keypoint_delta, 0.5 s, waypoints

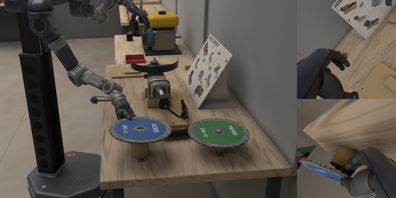R -86 637 1271, 40 -29 -87, 12 96 -26, 0, tips 14 39 123, 23 54 125, 7 55 124, -10 42 56, -22 41 51. L -63 469 2163, 0 100 1, -97 -1 26, 58, tips 15 -10 124, 24 -83 125, 6 -83 125, -10 -40 66, -21 -39 60. Base. Camera 738, -1 39 92, 100 2 0

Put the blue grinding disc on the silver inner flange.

R506411646502510497501502501t509546467i494472484m497476485r500500500l501500501 L572469531496500502505500499t500500500i500500500m500500500r500500500l500500500 B500500500
